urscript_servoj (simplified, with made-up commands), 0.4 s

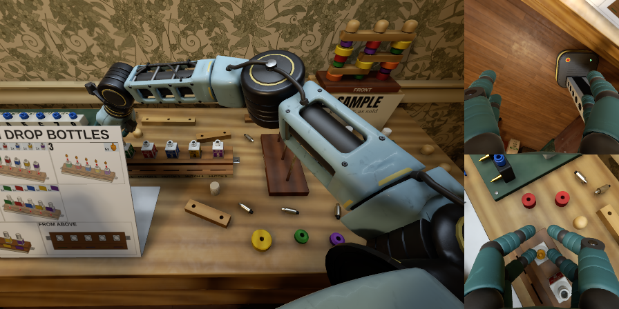R joints 99 8 -108 58 93 -47 114, 680 20 116, 50 29 -82, 49 -87 -1, 14, tips 19 -15 131, 19 15 131, -19 15 131, -19 -15 131. L joints 31 116 -13 119 -61 96 -69, 329 404 241, 0 0 -100, 0 -100 0, 112, tips 19 66 131, 19 -66 131, -19 -66 131, -19 66 131. Torso joints 679. Base. Head -30 48. Camera 122 -38 518, 58 -34 -74, -51 -86 0
right: servoj([1.7234, 0.1375, -1.8923, 1.0081, 1.6318, -0.8210, 1.9843])
right: rq_move(223)
right: set_thumb([0.019, -0.015, 0.131])
right: set_index([0.019, 0.015, 0.131])
right: set_middle([-0.019, 0.015, 0.131])
right: set_ring([-0.019, -0.015, 0.131])
left: servoj([0.5394, 2.0244, -0.2337, 2.0801, -1.0615, 1.6672, -1.2116])
left: rq_move(0)
left: set_thumb([0.019, 0.066, 0.131])
left: set_index([0.019, -0.066, 0.131])
left: set_middle([-0.019, -0.066, 0.131])
left: set_ring([-0.019, 0.066, 0.131])
set_torso([0.679])
set_base([0.000, 0.000, 0.0000])
set_head([-0.5309, 0.8295])

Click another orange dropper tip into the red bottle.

right: servoj([1.7966, 0.2968, -1.9158, 1.1602, 1.6696, -0.8226, 1.9545])
right: set_thumb([0.019, -0.014, 0.131])
right: set_middle([-0.019, 0.014, 0.131])
left: servoj([0.5387, 2.0248, -0.2308, 2.0817, -1.0604, 1.6679, -1.2093])
set_base([0.000, 0.000, 0.0001])
